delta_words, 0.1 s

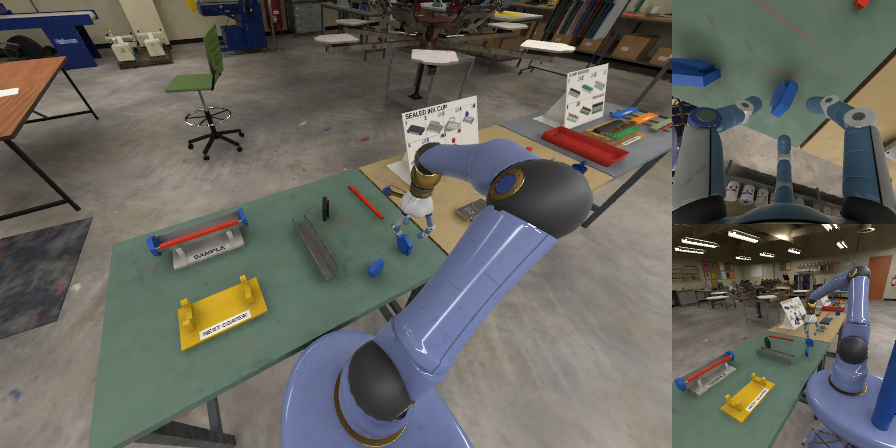R 227 569 519, 0 100 -1, 88 0 48, 57, tips 0 -37 147, 32 19 146, -32 19 146. Base. Camera 1528, 0 72 69, 100 0 0

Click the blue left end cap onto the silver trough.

R right 2 down 27 away 2 tipaway 0 close 19t500507498i493496499m507496498 B500500500
